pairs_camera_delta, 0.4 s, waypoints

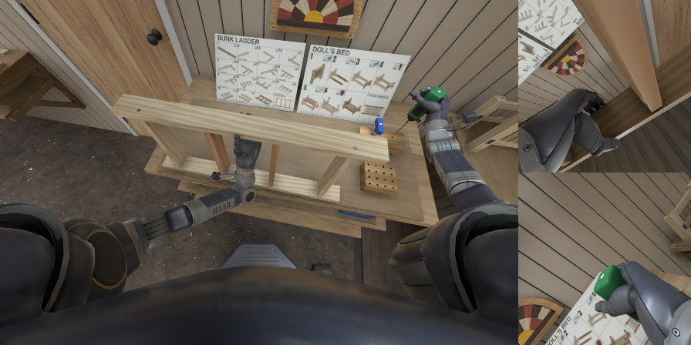R 567 -287 665, -48 -79 37, 88 -45 17, 1, tips 12 25 127, 23 46 112, 4 35 103, -11 44 115, -44 71 97. L -52 -126 528, -2 -46 -89, -19 87 -44, 63, tips 15 -8 124, 21 -86 125, 4 -86 125, -13 -86 121, -27 -80 109. Base. Head 0 63. Camera 1568, 0 -45 -89

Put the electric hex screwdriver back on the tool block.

R: position x=-5 y=+9 z=+7 rotation rx=+0.0 ry=+0.4 rz=-0.2 grip=-1 thumb thumb_x=+0 thumb_y=+25 thumb_z=-5 index index_x=-4 index_y=-9 index_z=-5 middle middle_x=-3 middle_y=-12 middle_z=-14 ring ring_x=+1 ring_y=-4 ring_z=-2 | L: position x=+0 y=-1 z=-2 rotation rx=-0.2 ry=-0.4 rz=-0.6 grip=-14 thumb thumb_x=+4 thumb_y=-63 thumb_z=-27 index index_x=-1 index_y=+37 index_z=-8 middle middle_x=+0 middle_y=+21 middle_z=-4 ring ring_x=+0 ring_y=+8 ring_z=+0 little little_x=+0 little_y=+0 little_z=+0 | base forward=+0 left=+0 turn_left=+0.0
